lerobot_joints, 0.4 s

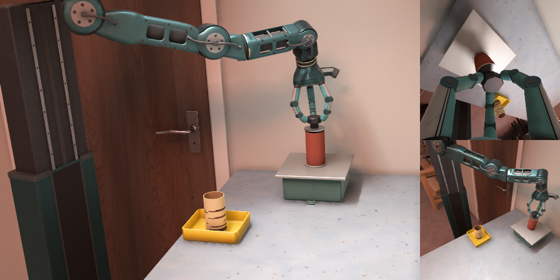R joints -47 66 29 22 -81 111, 497 452 1109, 18 -19 -97, 38 -89 24, 38, tips 0 -23 152, 27 15 153, -24 14 151. Torso joints 835. Base. Camera 1188 -1132 1570, -53 80 -28, 84 53 -8
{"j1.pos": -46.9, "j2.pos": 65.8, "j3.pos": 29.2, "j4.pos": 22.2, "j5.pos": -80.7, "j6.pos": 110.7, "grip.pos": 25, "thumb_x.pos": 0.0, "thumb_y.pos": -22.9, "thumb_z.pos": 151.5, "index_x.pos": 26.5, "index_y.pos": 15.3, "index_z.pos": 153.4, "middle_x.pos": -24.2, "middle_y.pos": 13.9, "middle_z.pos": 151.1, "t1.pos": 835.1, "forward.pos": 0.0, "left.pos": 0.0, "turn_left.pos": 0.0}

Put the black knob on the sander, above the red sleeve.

{"j1.pos": -46.7, "j2.pos": 64.1, "j3.pos": 32.5, "j4.pos": 10.0, "j5.pos": -69.1, "j6.pos": 154.2, "grip.pos": 15, "thumb_x.pos": 0.0, "thumb_y.pos": -12.8, "thumb_z.pos": 148.2, "index_x.pos": 0.5, "index_y.pos": 7.3, "index_z.pos": 140.4, "middle_x.pos": -0.4, "middle_y.pos": 6.1, "middle_z.pos": 141.4, "t1.pos": 835.0, "forward.pos": 0.0, "left.pos": 0.0, "turn_left.pos": 0.0}
